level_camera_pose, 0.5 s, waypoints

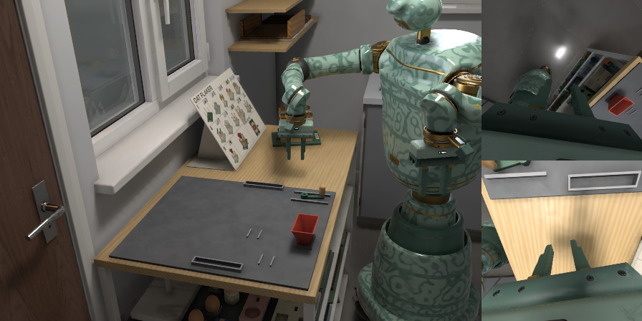R 152 691 1484, -1 100 0, -99 -1 13, 34. L 419 563 988, 1 100 0, -100 1 -5, 38. Base. Camera 772, -2 43 90, 100 5 0
R538673621499600500401499513034 L605641497501600500400501495038 B500500500

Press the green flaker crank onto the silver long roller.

R539670606
